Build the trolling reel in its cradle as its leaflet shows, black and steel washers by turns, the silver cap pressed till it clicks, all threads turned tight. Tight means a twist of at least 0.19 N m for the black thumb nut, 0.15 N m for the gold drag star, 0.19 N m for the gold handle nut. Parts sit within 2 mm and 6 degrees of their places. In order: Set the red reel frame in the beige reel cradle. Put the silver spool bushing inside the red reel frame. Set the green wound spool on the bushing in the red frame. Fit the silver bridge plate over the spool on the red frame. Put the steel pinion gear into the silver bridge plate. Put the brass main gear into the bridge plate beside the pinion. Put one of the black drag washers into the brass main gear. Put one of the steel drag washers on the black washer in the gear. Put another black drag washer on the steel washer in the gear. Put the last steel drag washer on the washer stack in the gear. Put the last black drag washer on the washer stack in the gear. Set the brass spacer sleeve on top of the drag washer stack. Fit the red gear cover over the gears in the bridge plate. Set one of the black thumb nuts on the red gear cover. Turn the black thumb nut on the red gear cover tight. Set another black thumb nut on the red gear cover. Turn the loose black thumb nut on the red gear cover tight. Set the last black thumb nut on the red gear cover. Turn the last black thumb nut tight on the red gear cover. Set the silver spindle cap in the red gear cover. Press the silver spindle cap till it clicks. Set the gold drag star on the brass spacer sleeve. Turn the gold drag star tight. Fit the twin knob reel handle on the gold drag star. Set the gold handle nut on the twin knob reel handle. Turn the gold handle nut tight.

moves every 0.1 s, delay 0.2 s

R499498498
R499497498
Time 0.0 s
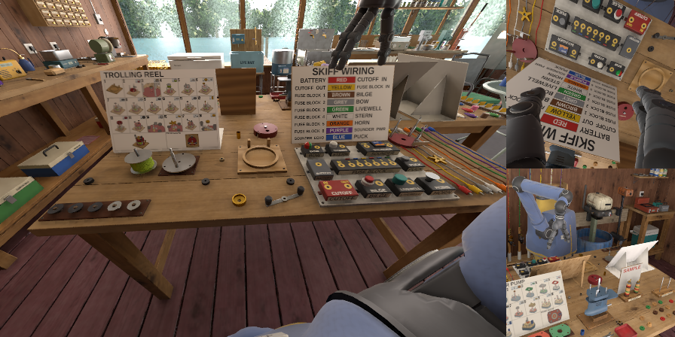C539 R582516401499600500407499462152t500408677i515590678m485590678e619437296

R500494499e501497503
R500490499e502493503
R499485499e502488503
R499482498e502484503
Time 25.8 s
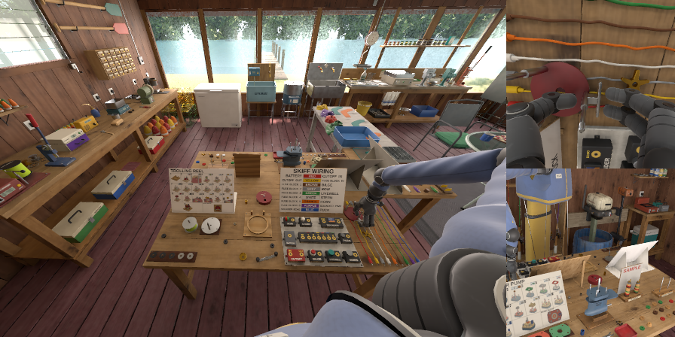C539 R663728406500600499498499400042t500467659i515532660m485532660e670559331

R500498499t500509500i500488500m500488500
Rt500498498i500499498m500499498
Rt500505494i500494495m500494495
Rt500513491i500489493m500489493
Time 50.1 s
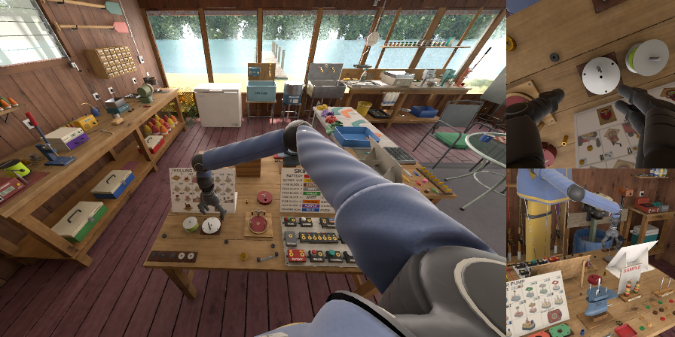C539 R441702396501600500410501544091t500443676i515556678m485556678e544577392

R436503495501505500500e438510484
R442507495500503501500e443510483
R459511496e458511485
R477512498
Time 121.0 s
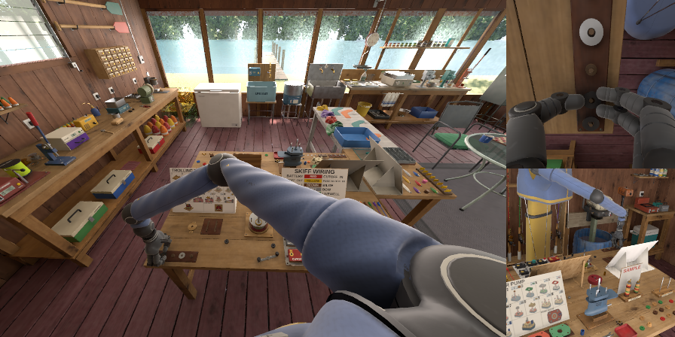C539 R382731352500600500493500400017t500479658i515518659m485520660e477595363

R533444510500501500500
R550443515500503500500
R561443520499505500500
R565444521499507499500e565465533
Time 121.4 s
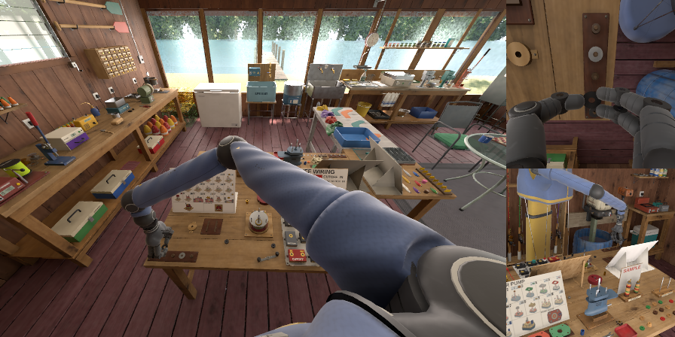C539 R392712355499600501492501400017t500479658i515518659m485520660e485582373

R566450521499510499500e566466528
R565459520499512498500
R565476520499513498500
R565490520499515498500
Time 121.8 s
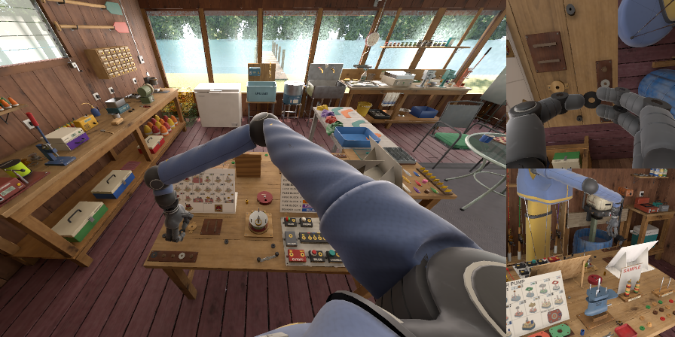C539 R418690364499600501480501402017t500479658i515518659m485520660e512568387

R566498520499516499500e566500509
R566499520499516499500e567498506
R566499520499516499500e569497503
R565499519499516499500e566501499
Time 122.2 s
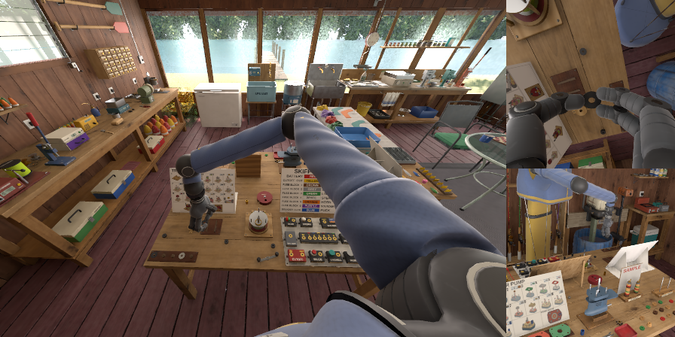C539 R444687373499600501460500408017t500479658i515518659m485520660e540564393

R565498520500515499500e566498496
R565499520500513499500e566497492
R565500520500510499500e565499489
R564498520500508499500e565496486
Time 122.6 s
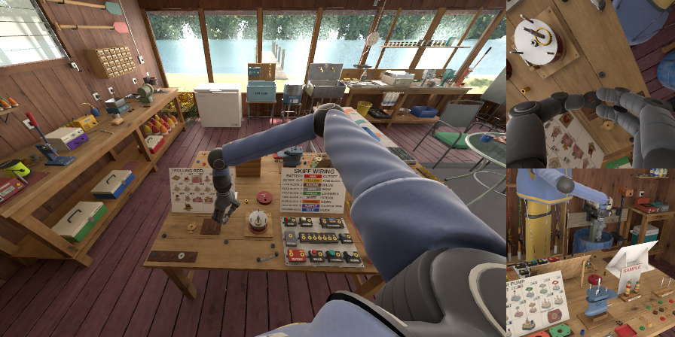C539 R471685382499600500441500420017t500479658i515518659m485520660e568561393

R562502518500506499500e561499484
R555501517500504500500e554498483
R540506511500502499500
R524510506500501499500
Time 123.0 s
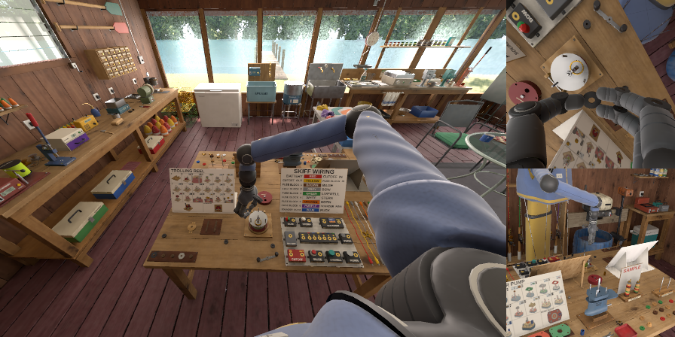C539 R497687391500600500432500426017t500479658i515518659m485520660e594561388

R509510502
R501507500
R498504499
R499503499
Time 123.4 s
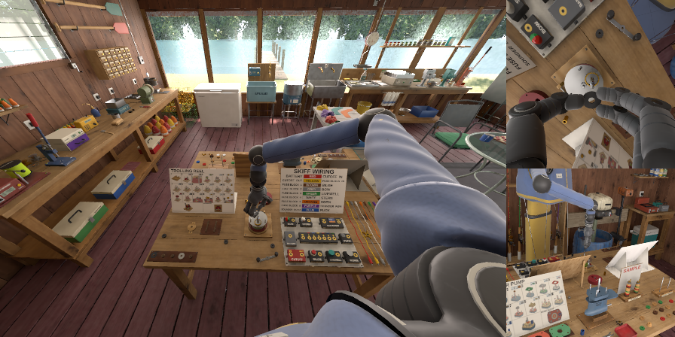C539 R506691393500600499431500427017t500479658i515518659m485520660e604563385

R500502499
hold
R500500498
hold
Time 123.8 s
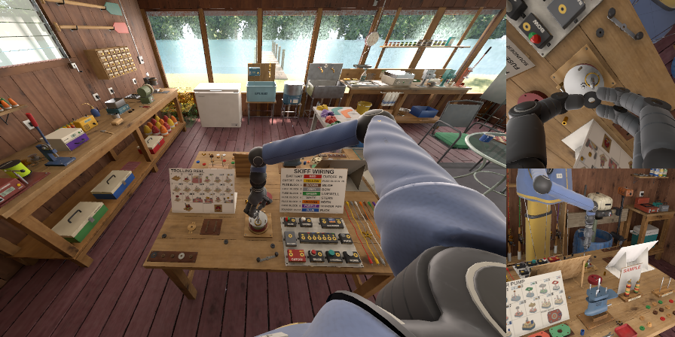C539 R506693394500600500431500427017t500479658i515518659m485520660e604564385

hold
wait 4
R498498498
hold
hold
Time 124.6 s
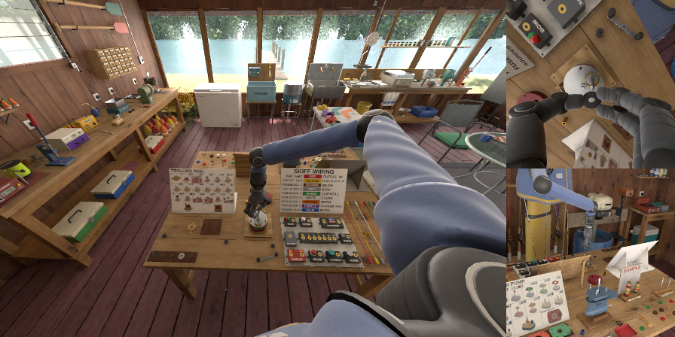C539 R506693393500600500431500427017t500479658i515518659m485520660e604564385

Rt500502499i500499499m500499500
hold
R500499498
R502502496
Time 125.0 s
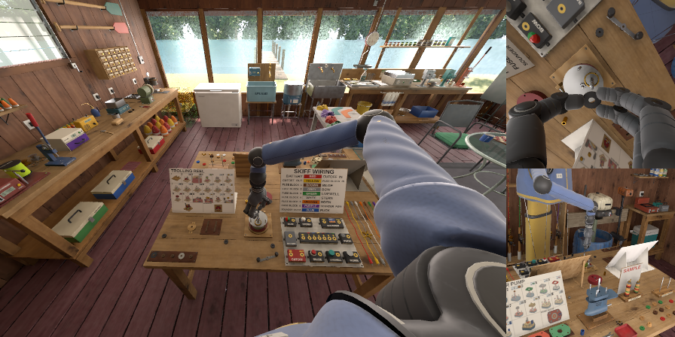C539 R506693393500600500431500427017t500479658i515518659m485520660e604564385

R504504494
R505505493
R504505493
R502509495
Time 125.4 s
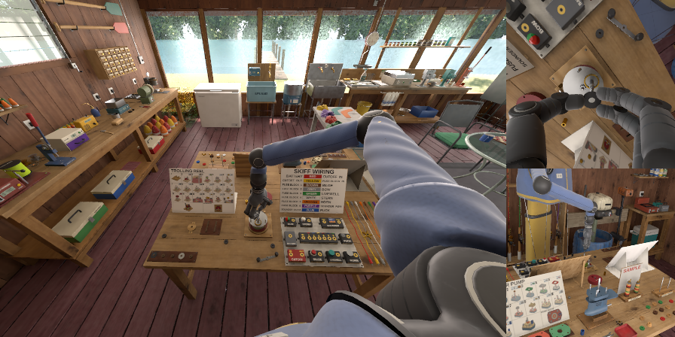C539 R507694392500600500431500427017t500479658i515518659m485520660e605565385

R501513498
R500519499e498511500
R500524498e498512500
R500525498e496514500
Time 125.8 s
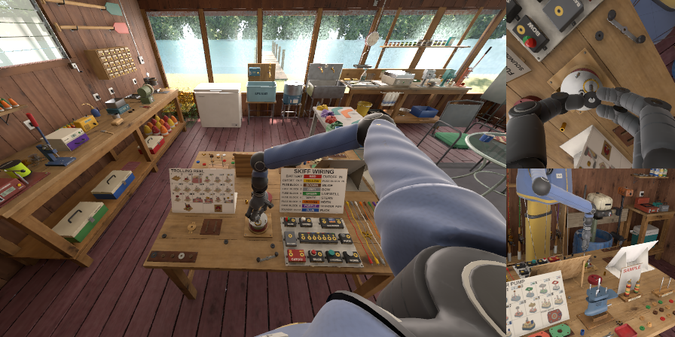C539 R508698391500600500431500427017t500479658i515518659m485520660e605567384

R499523498e498515499
R499519498e499513499
R500513498e499509499
R500506499t500501500e501505499
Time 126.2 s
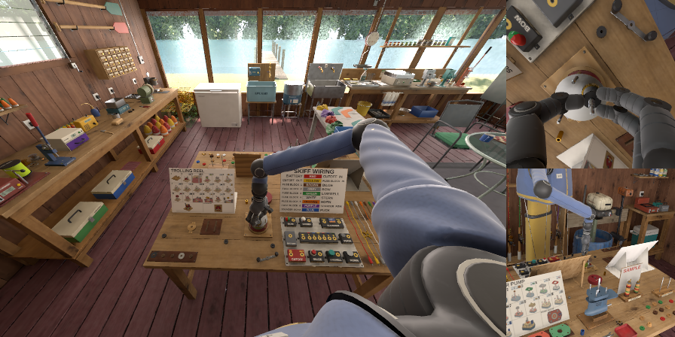C539 R508709391500600499431500427017t500479658i515518659m485520660e603572384

Rt500499500i500501500m500501500e501503499
Rt500498500i500503500m500503500
Rt500496500i500504500m500504500
Rt500496500i500505500
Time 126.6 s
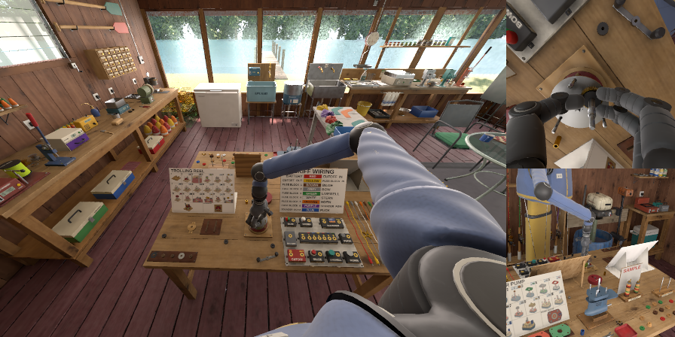C539 R508713391500600500431500427017t500479658i515518659m485520660e602575384

Ri500504501m500502500
hold
R499497498
R499491498
